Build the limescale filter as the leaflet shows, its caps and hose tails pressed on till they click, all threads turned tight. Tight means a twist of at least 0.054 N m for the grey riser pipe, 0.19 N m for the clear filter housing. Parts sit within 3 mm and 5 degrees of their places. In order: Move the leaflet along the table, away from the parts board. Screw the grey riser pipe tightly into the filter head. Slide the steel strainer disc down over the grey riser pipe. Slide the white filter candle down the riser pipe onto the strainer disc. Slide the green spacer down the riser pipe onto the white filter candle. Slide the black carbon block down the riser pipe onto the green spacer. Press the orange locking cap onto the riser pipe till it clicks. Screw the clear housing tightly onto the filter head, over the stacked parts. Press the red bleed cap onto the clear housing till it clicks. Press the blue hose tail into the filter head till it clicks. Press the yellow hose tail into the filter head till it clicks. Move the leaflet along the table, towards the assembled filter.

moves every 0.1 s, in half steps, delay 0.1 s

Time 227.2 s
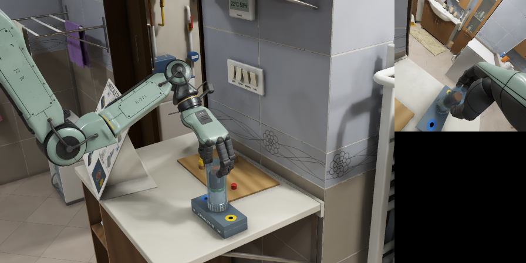C522 R502640531501600501550500413048t518520649i531587649m508587650r487552567e413605510

hold
hold
R502500501499498502500t503512499i499495500m500495499
R503500502499496502500t500502500i500499500m500499500
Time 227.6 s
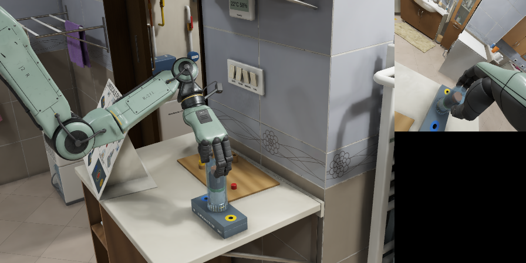C522 R502640531501600500540500409048t518520649i531587649m508587650r487552567e416604512

Rt499500500i500501500m500501500
R502500501502490501500t500499500
R502500501502460501500i500501500m500501500
R499502502499426502500t501499500i500501500m500501500
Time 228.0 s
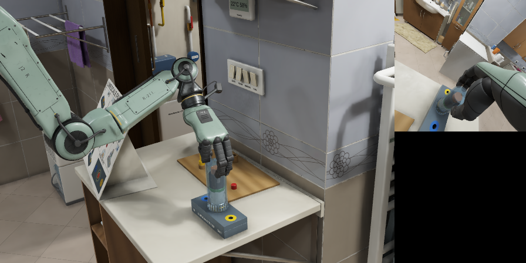C522 R503640532501600500544500410052t517518649i531589650m507589650r487552567e415604511

R497500501499416502500t500497500i500504500m500504500
R498500499500418500500t500495500i500507500m500509500r500498505
R498500499501424498500t501497500m501508499r500498506
R499502502501428498500t502500500m501504499r500499506
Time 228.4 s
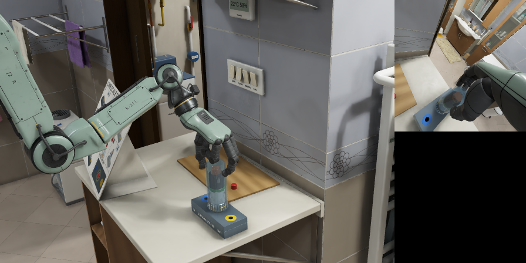C522 R503640532500600500586500449059t518515649i531593650m507594650r487551568e404608503

R499502502500430500500r500499507
R500502500500432500500i500501500m500499500r500499506
R500500500501436498500r500499505
R498500499503438499500t500501500
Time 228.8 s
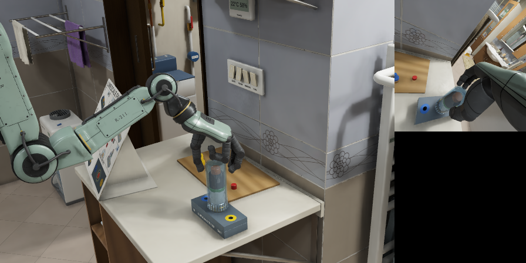C522 R503640532500600500600500493063t519515649i531596650m508598649r487549576e397610497

R498500499502436501500
R500500500500436500500
R502500501500436500500
R500502500500434500500
